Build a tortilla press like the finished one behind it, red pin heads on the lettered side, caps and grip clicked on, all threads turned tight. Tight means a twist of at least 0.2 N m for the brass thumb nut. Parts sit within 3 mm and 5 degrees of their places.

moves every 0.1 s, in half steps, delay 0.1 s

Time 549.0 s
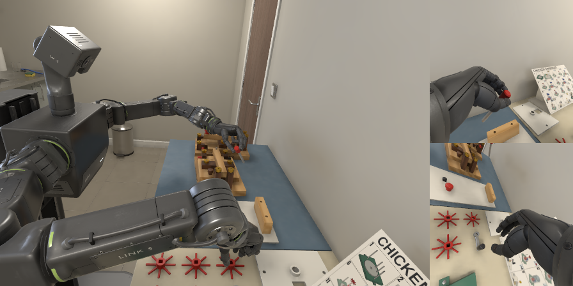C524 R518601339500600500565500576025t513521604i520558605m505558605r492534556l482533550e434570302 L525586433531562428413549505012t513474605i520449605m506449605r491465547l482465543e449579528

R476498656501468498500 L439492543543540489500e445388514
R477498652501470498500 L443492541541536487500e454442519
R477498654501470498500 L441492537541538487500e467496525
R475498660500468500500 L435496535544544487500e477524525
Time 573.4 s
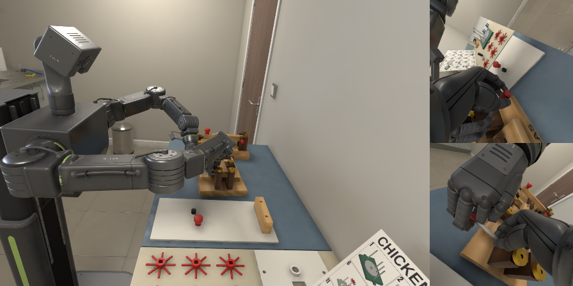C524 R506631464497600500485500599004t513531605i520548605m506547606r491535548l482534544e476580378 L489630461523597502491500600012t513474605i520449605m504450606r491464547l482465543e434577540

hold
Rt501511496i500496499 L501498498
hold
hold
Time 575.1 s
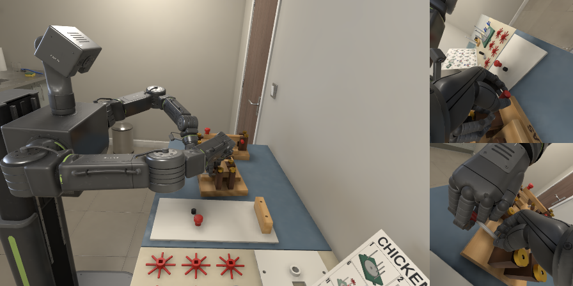C524 R507631463499600500483500599004t513531605i521548606m506547606r491535548l482534544e476580378 L490630461523597503488500599012t513474605i519449605m504450606r491464547l482465543e434577540

R497496503
R498500506 L500498500
R497504503
R498506499
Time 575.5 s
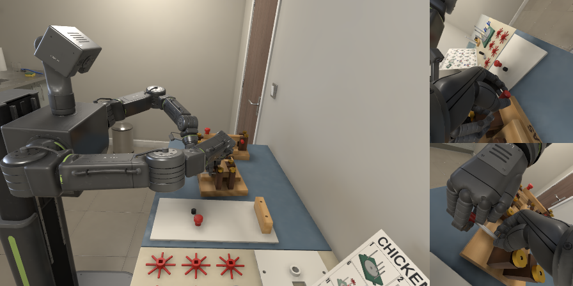C524 R507630464499600500483500598004t513531605i521547606m506547606r491535548l482534544e476579378 L490630461524597503488500599012t513474605i519449605m504450605r491464547l482465543e434577540

R499504494
R499502492
R499498492 L500500497
R499494492
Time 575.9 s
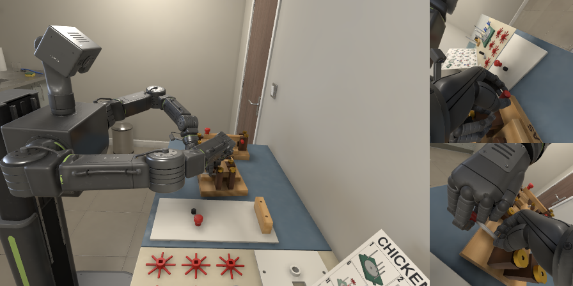C524 R507631464499600500483500599004t513531605i521547606m506547606r491535548l482534544e476580378 L490630461524597503488500599012t513474605i519449605m504450605r491464547l482465543e434577540

R498492496
R497492500m499496499 L500498497
R496494505
R498498506
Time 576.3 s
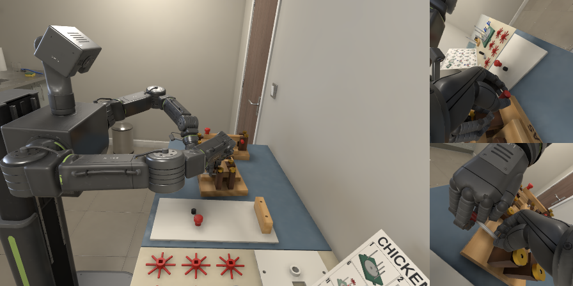C524 R507630463499600500483500599004t513531605i521548606m505547606r491535548l482534544e476580378 L490630461524597503488500599012t513474605i519449605m504449605r491464547l482465543e434577540

R497502503
R498506499 L498498499
R500504497 L500498497
R501500496 L501498498
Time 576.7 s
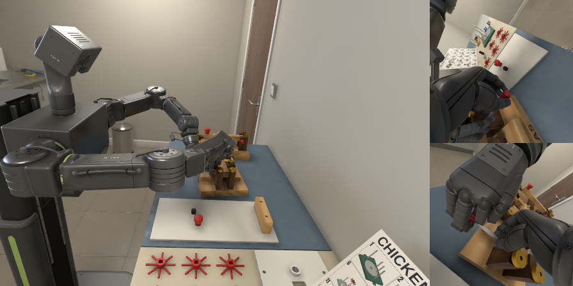C524 R507630464499600500483500599004t512531605i521547606m505548606r491535548l482534544e476580379 L490630461524597503488500599012t513474605i519449605m504450605r491464547l482465543e434577540

R503500497 L504498498
R503500497
Rt501510497i498495498m500494497
R500500497 Lt499480493i499510496
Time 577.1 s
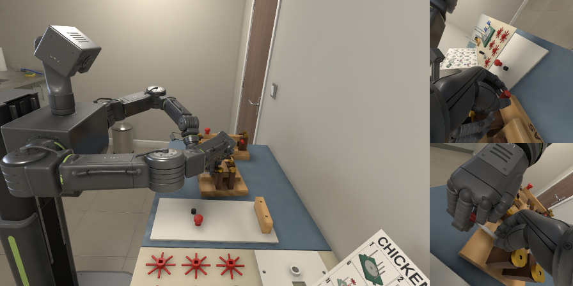C524 R508630464499600500483500599004t513532605i521548606m505548607r491535548l482534544e476580379 L491630461524597503488500599012t513474605i519449605m504450605r491464547l482465543e434577540

hold
hold
Rt501505498i500498499m500498499
R498500496500502500500t500501500i501500500m500500501
Rt500499500i500501500m500501500
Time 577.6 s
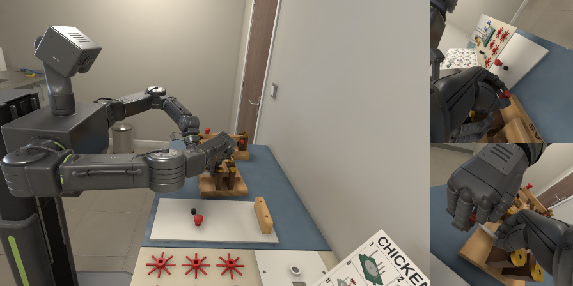C524 R508630464499600500483500599004t512531605i520547605m505547606r491535548l482534544e476580379 L491630461524597503488500599012t513474605i520449605m504450605r491464547l482465543e434577540

R498496496500500500500t500498500i500502500m500502500
R497480497t500498500i499502500m500502499
R499462494t500497500i500503500m500503500
R509448476t500494499i500506500m500506499r500499502l500500501
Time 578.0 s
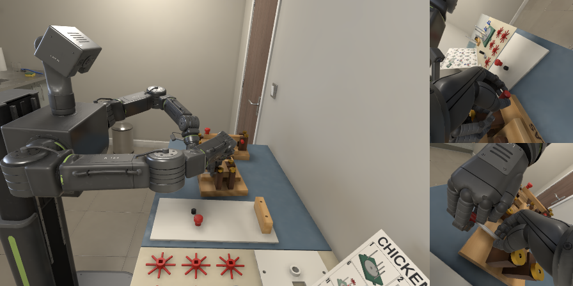C524 R508630464499600500483500599008t512529605i520550605m505550606r491535548l482534544e476580379 L491630461524597503488500599012t513474605i520449605m504450605r491464547l482465543e434577540

R520444454i500504500r501498503
R534448427t500497500m500503499r500499505l501499505e503476458
R541456412e501480449
R542464410e499486450
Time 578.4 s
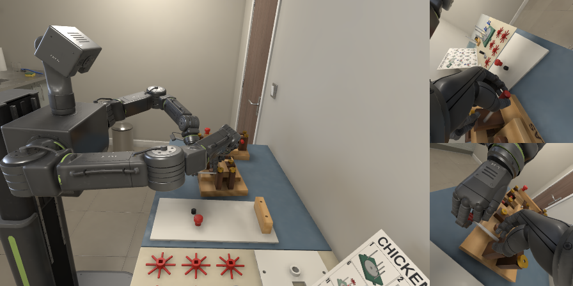C524 R511622458499600500483500599019t512524604i520554605m505555605r492534552l482534546e476576375 L491630461524597503488500599012t512474605i520449605m504450605r491464547l482465543e434577540

R539470418m499496499r500500502e500492459
R528478438l500500501
R517484457
R507490475
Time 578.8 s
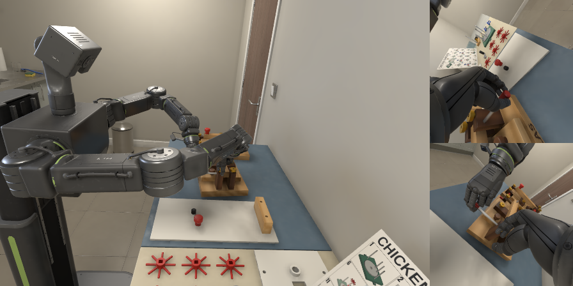C524 R518617445499600500483500599019t512523605i520554605m505555605r491534555l482533549e476574367 L491630461524597503488500599012t512474605i520449605m504450605r491464547l482465543e434577540

hold
R499498494
hold
hold
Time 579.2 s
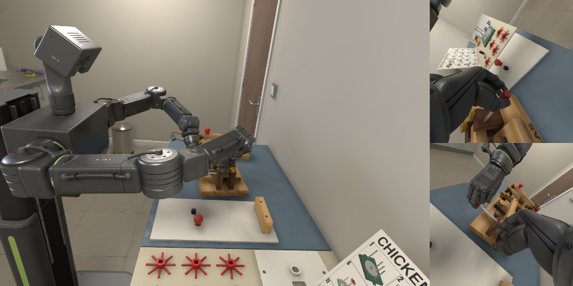C524 R519616442499600500483500599019t512523605i520554605m505555605r491534555l482533550e476574365 L491630461524597503488500599012t512474605i520449605m504450605r491464547l482465543e434577540

L508500499501500498500
L516500500501500496500
L520500501e512494492
L520500501501500496500
L516498500
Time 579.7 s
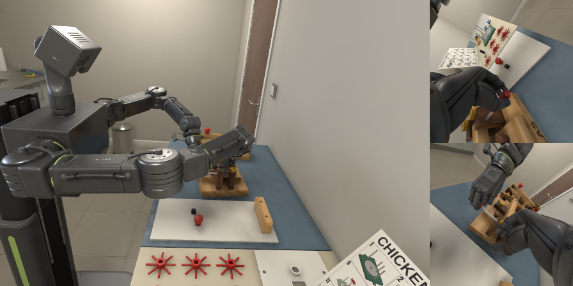C524 R519616442499600500483500599019t512523605i520554605m505555605r491534555l482533550e476574365 L493630461525597503488500599012t512474605i520449605m504450605r491464547l482465543e435577539

hold
L504498498501500498500
L503498500
L503498500
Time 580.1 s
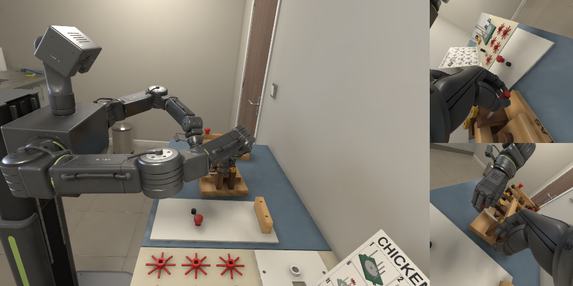C524 R519616442499600500483500599019t512523605i520554605m505555605r491534555l482533550e476574365 L496630461526597503488500599012t512474605i520449605m504450605r491464547l482465543e436576539

L504498498
L504498498
L506498499
hold
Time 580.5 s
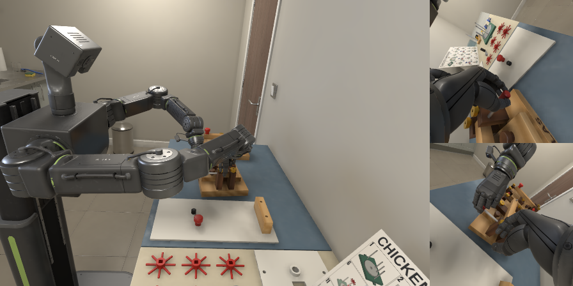C524 R519616442499600500483500599019t512523605i520554605m505555605r491534555l482533550e476574365 L497630462526596504488500599012t512474605i520449605m504450605r491464547l482465543e436576538

hold
hold
hold
L508498499
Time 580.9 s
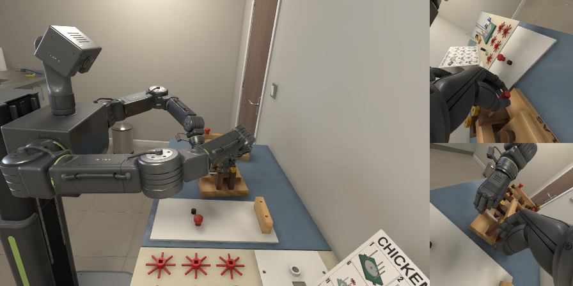C524 R519616442499600500483500599019t512523605i520554605m505555605r491534555l482533550e476574365 L497630462526596504488500599012t512474605i520450605m504450605r491464547l482465543e437576538

L520498501
L528498500
L530498501
L521498499
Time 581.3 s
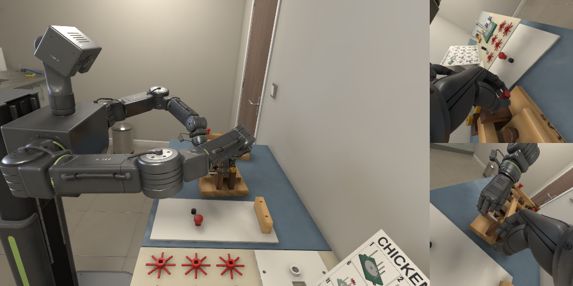C524 R519616442499600500483500599019t512523605i520554605m505555605r491534555l482533550e476574365 L501630462526596504488500599012t512474605i520449605m504450605r491464547l482465543e438576537

L513498500
L506498499
L503498500
L503498500
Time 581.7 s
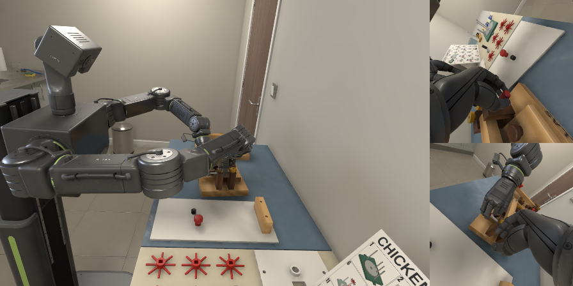C524 R519616442499600500483500599019t512523605i520554605m505555605r491534555l482533550e476574365 L503630462526596504488500599012t512474605i520449605m504450605r491464547l482465543e440577536

L504498498
L506498499
L510498500
L513498500
